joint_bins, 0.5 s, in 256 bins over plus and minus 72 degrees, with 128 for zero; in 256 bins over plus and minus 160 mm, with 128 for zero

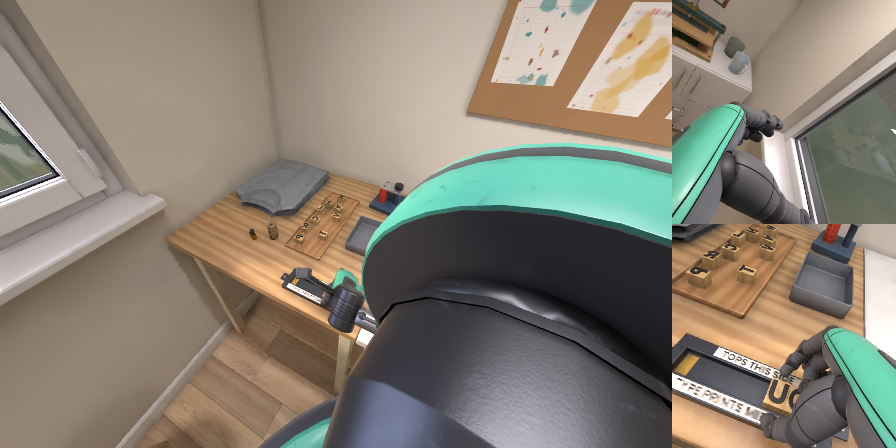R joints -42 13 2 133 -28 -68 102, 278 -340 29, 38 6 -92, 19 -98 1, 28, tips 15 17 124, 15 75 126, 6 44 69, -10 41 61, -21 40 55. L joints 69 97 -18 139 49 -112 154, 346 445 625, 94 24 -24, 28 -95 14, 96, tips 15 12 123, 21 -106 124, 4 -106 125, -13 -107 122, -28 -104 102. Torso joints 343. Base. Head -52 42. Camera 67 -66 606, 43 -59 -68, -79 -61 3

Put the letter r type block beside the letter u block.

134 130 134 134 137 119 119 71 128 130 128 128 128 128 128 128 130 128 128 131 128 127 130 128 127 128 128 128 128 128 255 128 128 128 128 128 128 128 128 128 128 128 128 128 128 128 128 128 128 128 128 128
